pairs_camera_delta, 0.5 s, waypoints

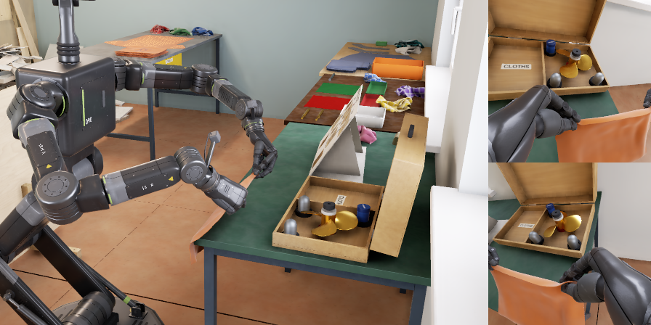R -30 103 1482, -1 37 93, 92 37 -14, 0, tips 16 43 125, 24 52 126, 7 49 126, -10 42 56, -22 41 51. L 36 29 1675, -39 85 -34, -92 -37 14, 0, tips 14 -43 125, 26 -49 125, 4 -53 126, -10 -43 56, -22 -42 51. Base. Camera 1556, 2 -93 -36

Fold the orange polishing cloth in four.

R: position x=+45 y=+11 z=-12 rotation rx=+1.7 ry=-1.7 rz=+5.1 thumb thumb_x=+1 thumb_y=+21 thumb_z=-9 index index_x=-4 index_y=-12 index_z=-5 middle middle_x=-2 middle_y=-10 middle_z=-6 ring ring_x=+0 ring_y=+0 ring_z=+0 little little_x=+1 little_y=+0 little_z=+1 | L: position x=+45 y=+11 z=-12 rotation rx=+1.5 ry=-2.1 rz=+5.2 thumb thumb_x=+4 thumb_y=-26 thumb_z=-10 index index_x=-5 index_y=+11 index_z=-4 middle middle_x=+1 middle_y=+12 middle_z=-6 ring ring_x=-1 ring_y=+0 ring_z=+0 little little_x=+1 little_y=+1 little_z=+1 | base forward=+1 left=+0 turn_left=+0.0
